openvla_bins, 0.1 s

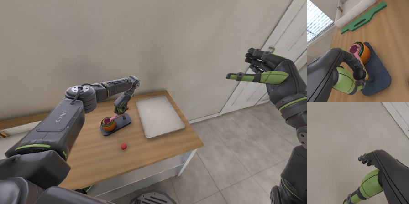R 260 -111 301, -65 -50 57, 70 -67 22, 96, tips 15 -12 123, 21 106 124, 4 106 125, -13 107 122, -28 104 102. L -212 62 708, 0 76 65, 80 -39 45, 24, tips 16 -28 124, 24 -67 125, 6 -67 125, -10 -40 64, -21 -39 58. Base. Camera 620, 0 -74 -67

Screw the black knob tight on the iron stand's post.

128 128 128 128 128 128 255 128 128 128 128 128 128 128 128 128 128 128 128 128 128 128 128 128 128 128 143 141 23 128 128 128 128 129 128 128 128 128 128 128 127 129 127 126 128 128 128
